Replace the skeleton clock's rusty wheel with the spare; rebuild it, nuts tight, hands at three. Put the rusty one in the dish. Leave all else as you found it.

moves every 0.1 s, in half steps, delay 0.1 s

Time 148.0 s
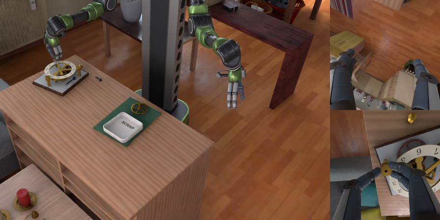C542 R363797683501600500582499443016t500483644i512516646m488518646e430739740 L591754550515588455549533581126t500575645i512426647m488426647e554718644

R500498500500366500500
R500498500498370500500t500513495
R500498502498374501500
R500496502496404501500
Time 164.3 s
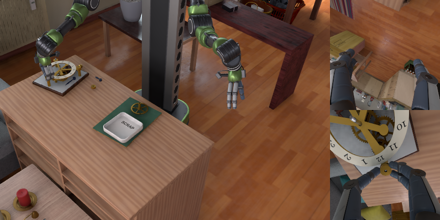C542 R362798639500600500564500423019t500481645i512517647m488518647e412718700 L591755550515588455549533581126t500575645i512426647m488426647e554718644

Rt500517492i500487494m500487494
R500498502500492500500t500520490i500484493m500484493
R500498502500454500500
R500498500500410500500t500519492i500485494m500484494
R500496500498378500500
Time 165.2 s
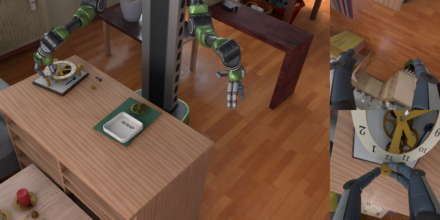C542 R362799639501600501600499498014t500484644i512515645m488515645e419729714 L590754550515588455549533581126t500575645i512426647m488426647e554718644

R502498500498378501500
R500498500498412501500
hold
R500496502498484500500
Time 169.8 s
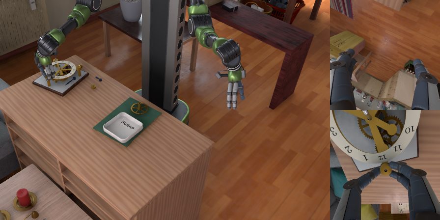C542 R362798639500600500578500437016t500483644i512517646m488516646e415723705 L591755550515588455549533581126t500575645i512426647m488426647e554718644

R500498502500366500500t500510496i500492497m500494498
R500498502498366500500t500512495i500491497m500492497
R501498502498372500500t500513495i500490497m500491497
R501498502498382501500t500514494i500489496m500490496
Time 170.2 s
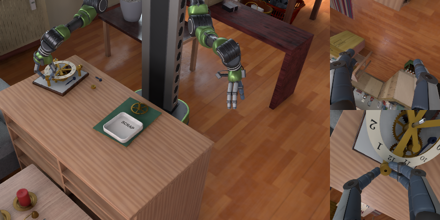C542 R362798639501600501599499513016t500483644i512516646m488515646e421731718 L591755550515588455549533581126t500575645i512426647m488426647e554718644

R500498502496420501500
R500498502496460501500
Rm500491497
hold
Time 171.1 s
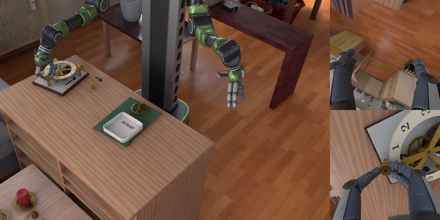C542 R362798639500600500571500571016t500483644i512517646m488516646e421734724 L591755550515588455549533581126t500575645i512426647m488426647e554718644

R499498504500580500500t500497500i500503500m500503500
R499498504500610500500t500497500i500504500m500503500
R499498504500624500500m500503500
R497498503500630502500t500498500
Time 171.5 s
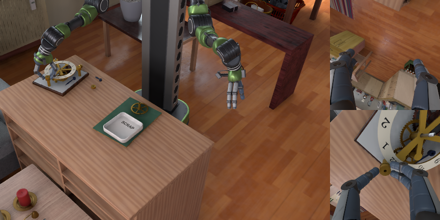C542 R362798639501600500596499528024t500478644i512520646m488519646e421732720 L591754550515588455549533581126t500575645i512426647m488426647e554718644

R500498502500632502500t500499501i500500501m500500501
R499498504500634502500t500502502i500496501m500497501
R499496504502632500500t500503501m500496500
R499496504502600500500t500504500i500496500
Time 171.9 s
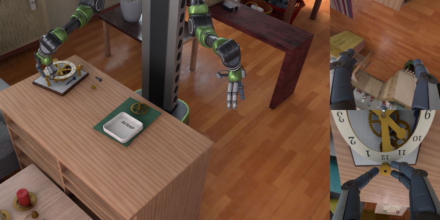C542 R362798639500600499586499449023t500478646i512519647m488519647e417725708 L591755550515588455549533581126t500575645i512426647m488426647e554718644

Rt500503499i500498499m500497499
R499498504500484500500t500508497i500493498m500493498
R500498502500426500500t500512496i500490497m500490497
R500498502500386500500t500511496
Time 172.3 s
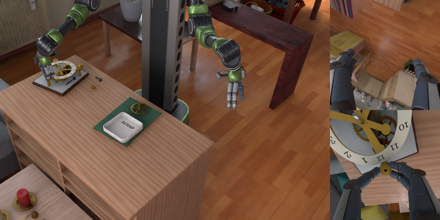C542 R362798639500600500572500431017t500482645i512517646m488516646e413719701 L591755550515588455549533581126t500575645i512426647m488426647e554718644

R500498502500370500500i500491497
R500498502500366500500t500511496m500492497
R500498502498366500500t500512495i500490496m500491497
R500498502498368500500t500513495
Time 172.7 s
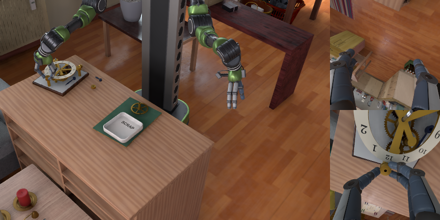C542 R362798639501600500600499492015t500483645i512516646m488515646e419729713 L591754550515588455549533581126t500575645i512426647m488426647e554718644

R500498502498372501500t500512495
R500498502498400501500t500506498i500495499m500495499
R500498502498442501500t500499500i500500501m500500501
R500498502498500500500t500498500i500502500m500501500
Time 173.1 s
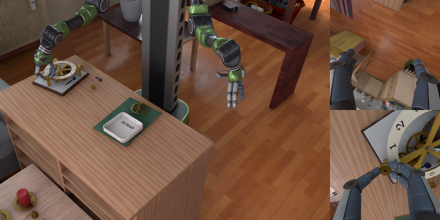C542 R362798639500600501578499563015t500483645i512516646m488515646e421733723 L591754550515588455549533581126t500575645i512426647m488426647e554718644

R499498504498556500500t500497500i500502499m500503499
R497500503498596500500t500497500i500504499m500504499
R497500503500618502500t500495500i500507500m500507500
R500498502500628502500t500495500
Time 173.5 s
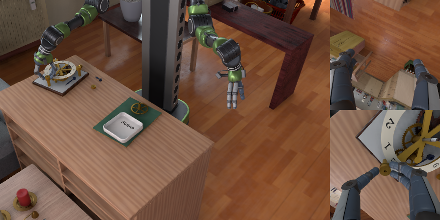C542 R362798639501600500593499538023t500478645i512519646m488518646e421733721 L591755550515588455549533581126t500575645i512426647m488426647e554718643

R500496502500632502500t500497500
R500496502500634502500t500504500i500495500m500496500
R499498504500634500500t500504500i500495500m500496500
R499496504502620500500i500495500m500496500
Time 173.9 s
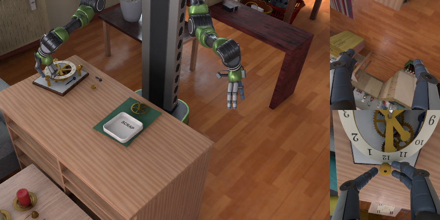C542 R362798639500600499591500458027t500477645i512521647m488521646e418726710 L591755550515588455549533581126t500575645i512426647m488426647e554718644

R499496504502576500500t500504500i500496500m500496500
R499496504502520500500
R499500504500452500500t500504500i500499500
R500498502498404500500t500501499i500498499
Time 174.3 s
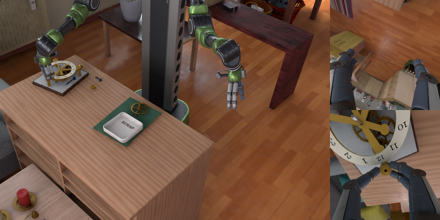C542 R362798639500600500568500427019t500481645i512518647m488517646e413718700 L590755550515588455549533581126t500575645i512426647m488426647e554718644

R500498502500376500500t500505498i500494498m500496499
R500498502500368500500t500510496i500490496m500492497
R500500502500366500500t500514495i500489496m500490496
R500498502498366500500t500514494i500489496m500490496
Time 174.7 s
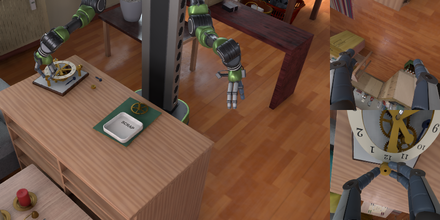C542 R362798639501600500600499492016t500482644i512515646m488515646e419728712 L591755550515588455549533581126t500575645i512426647m488426647e554718644

R500498502498370501500
R500498500498380501500t500515494m500490496
R498498500498420501500
R498498501496460501500
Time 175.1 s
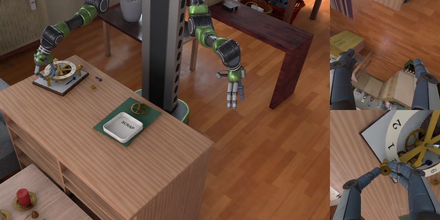C542 R362798639500600501577499563015t500483644i512515646m488515646e421733722 L590754550515588455549533581126t500575645i512426647m488426647e554718644

hold
hold
hold
R500498502500500500500
hold
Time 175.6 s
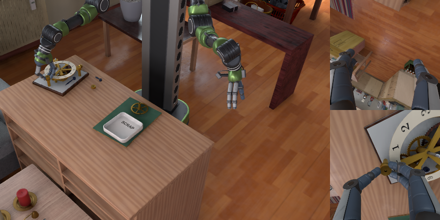C542 R362798639500600500571500571015t500483644i512515646m488515646e421734724 L591755550515588455549533581126t500575645i512426647m488426647e554718644

Rt500507498i500494498m500494498
R500496502500502500500t500501500i500499500m500499500
R500496502500524500500t500499500i500501500m500501500
R499498504500562500500t500498500i500503500m500503500
R499498504500596500500t500497500i500504500m500504500
R499498504500618500500t500497500i500504500
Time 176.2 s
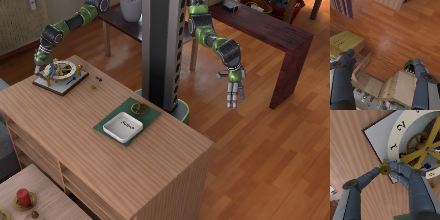C542 R362798639500600500576500565018t500481645i512517646m488517646e421733723 L591754550515588455549533581126t500575645i512426647m488426647e554718643

R499498504500628502500t500497500
R499498504500632502500t500498499
R500498502500634502500t500503501i500496501m500496501
R500498502500634502500t500502501m500496500
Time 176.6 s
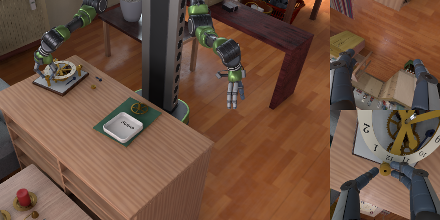C542 R362798639501600500599499488026t500477644i512521646m488520646e419729713 L591755550515588455549533581126t500575645i512426647m488426647e554718644

R499498504502620500500t500502501i500496500
R499496504502576500500t500500501i500499500m500499500
R499496504502520500500t500505498i500496498m500495498
R499498504500452500500t500511496i500491497m500491497
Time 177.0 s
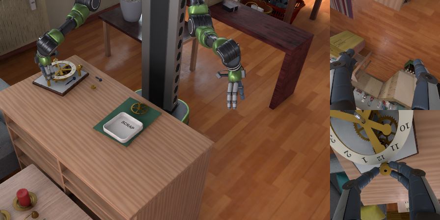C542 R362798639500600500567500426021t500479645i512517647m488517647e413718701 L591755550515588455549533581126t500575645i512426647m488426647e554718644

R500498502499404498500t500515493i500487495m500487495
R500498502498376500500t500512495i500489496m500490496
R500498502500368500500t500513496i500489496m500489497
R500498502500366502500t500514495i500488495m500488496
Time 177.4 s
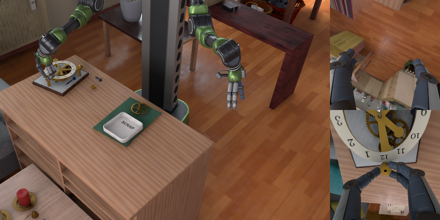C542 R362798639501600500592499461015t500482644i512515646m488515646e417725708 L591755550515588455549533581126t500575645i512426647m488426647e554718644

R500498502500366502500
R500498502498370501500m500489496
R500498502498382501500t500511496i500491497m500492497
R498496501498420501500t500504499i500497499m500497499
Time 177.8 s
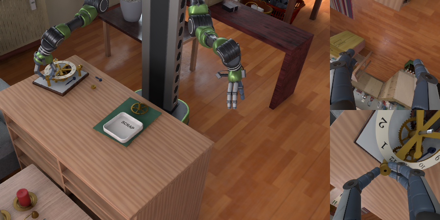C542 R362798639501600501595499532015t500482644i512514646m488514646e421732720 L591755550515588455549533581126t500575645i512426647m488426647e554718644

R498496501498468500500t500499500i500501500m500501500
R498498501498532500500t500498500i500502500m500502500
R500498502498580500500t500497500i500503500m500503500
R499498504498614500500t500496500i500504500m500503500
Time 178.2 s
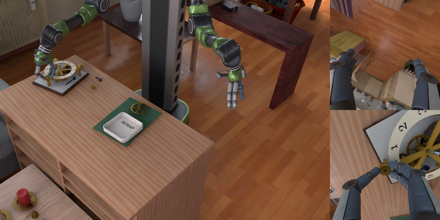C542 R362798639500600501576499565019t500481645i512516646m488517646e421733723 L591754550515588455549533581126t500575645i512426647m488426647e554718644

R499498504500628500500t500495500i500507500m500506500
R497498503500632502500t500495500
R500498502501634502500t500501501i500498500m500498500
R499498504501634502500t500503501
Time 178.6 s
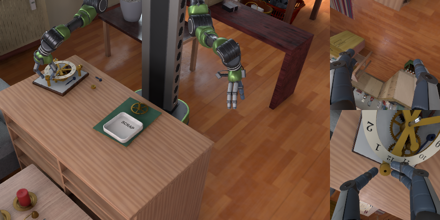C542 R362798639501600500600499496029t500475645i512522646m488522646e420729715 L591755550515588455549533581126t500575645i512426647m488426647e554718644

R499496504502630500500
R499496504502594500500t500505500i500496500m500497500
R499496504t500503500i500500501m500501500
R499498504500478500500t500504498i500497499m500497499
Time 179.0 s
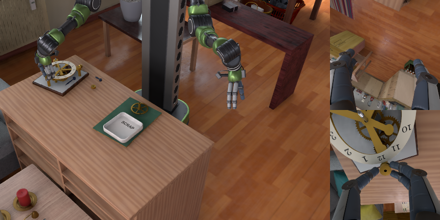C542 R362798639500600500573500432023t500478646i512519646m488518646e413719701 L591755550515588455549533581126t500575645i512426647m488426647e554718644

R500498502498420500500t500508497i500493498m500493498
R501500502500382500500t500512496i500490497m500489497
R500498502500370500500t500509497i500492497m500493498
R500498502500366500500t500510496i500492497m500492497
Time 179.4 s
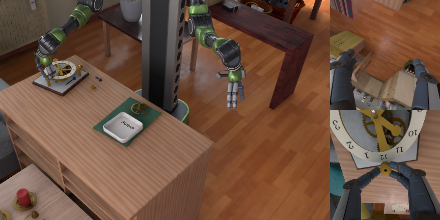C542 R362798639500600500589499454016t500482644i512516646m488515646e417724707 L591755550515588455549533581126t500575645i512426647m488426647e554718644

R500498502500366500500t500512495i500491497m500492497
R500498502498368501500t500514495i500490497m500490497
R500498502498374501500t500515494i500489496m500489496
R500498502496404501500
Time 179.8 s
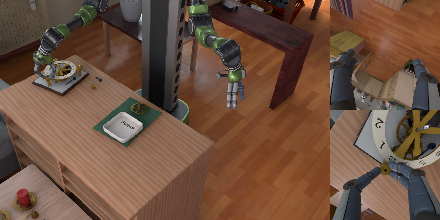C542 R362798639501600501594499534015t500482644i512515646m488515646e421732719 L591755550515588455549533581126t500575645i512426647m488426647e554718644

R498498501498444501500
hold
hold
R498498501498500500500
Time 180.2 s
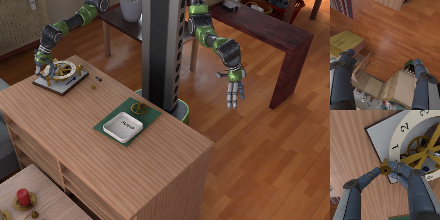C542 R362798639500600501571500571015t500483644i512515646m488515646e421733724 L591755550515588455549533581126t500575645i512426647m488426647e554718644

Rt500514495
Rt500506498i500495498m500495498
R500498502500502500500t500499500i500499500m500499500
R499498504500528500500t500498500i500501500m500501500
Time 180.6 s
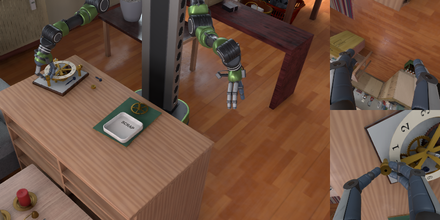C542 R362798639500600500571500571016t500483644i512516646m488515646e421734724 L591755550515588455549533581126t500575645i512426647m488426647e554718644

R499498504500568500500t500497500i500502500m500502500
R499500504500604500500t500497500i500504500m500504500
R499500504500624500500t500495500i500507500m500506500
R500498502500630502500t500495501i500506500
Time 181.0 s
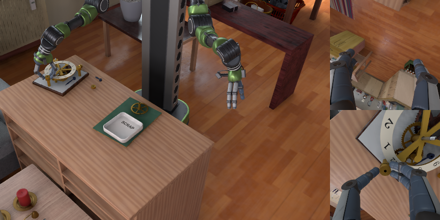C542 R362798639501600500594499535023t500479645i512519646m488519646e421732721 L591754550515588455549533581126t500575645i512426647m488426647e554718643

R498496501500634502500m500504500
R499496504500634502500t500503501i500495500m500496500
R499498504500634502500i500495500m500496500
R501498504502612500500t500505500m500496500
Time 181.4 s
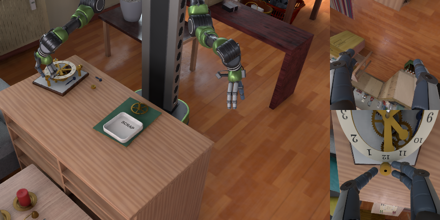C542 R362798639500600499589499454027t500477646i512521647m488521646e417726709 L591755550515588455549533581126t500575645i512426647m488426647e554718644

R499496504502568500500t500505500i500496500m500496500
R499496504500506500500t500504498i500497499
R499498504500440500500t500502500i500498500m500499500
R500500502500394498500t500505498i500497499m500497499
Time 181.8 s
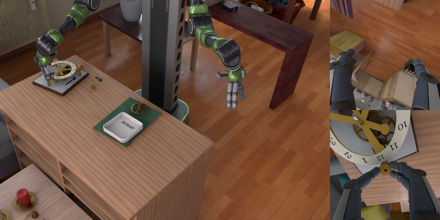C542 R362798639500600500569500428019t500481645i512518646m488517646e413719701 L590755550515588455549533581126t500575645i512426647m488426647e554718644

R500498502500372500500t500510497i500492498m500494498
R500498502500368500500t500515494i500488496m500489496
R500498502498366500500t500516493i500488495m500489495
R500498502498368500500i500489496m500489496
